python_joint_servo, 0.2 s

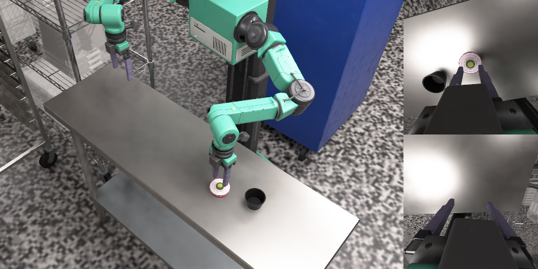R joints 97 42 -84 88 -85 101 -133, 447 -119 189, 0 0 -100, 0 -100 0, 80. L joints 30 69 -27 103 74 -98 21, 442 400 63, 1 -2 -100, 0 -100 2, 36. Torso joints 791. Camera 1030 959 1164, -45 -50 -74, -75 66 1
right.servo_j([1.697, 0.725, -1.465, 1.529, -1.485, 1.762, -2.324])
right.gripper.move(0.080)
left.servo_j([0.528, 1.205, -0.466, 1.790, 1.291, -1.710, 0.372])
left.gripper.move(0.036)
torso.move(0.791)

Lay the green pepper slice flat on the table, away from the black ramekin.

right.servo_j([1.697, 0.727, -1.465, 1.528, -1.485, 1.764, -2.327])
left.servo_j([0.538, 1.190, -0.481, 1.782, 1.268, -1.720, 0.373])
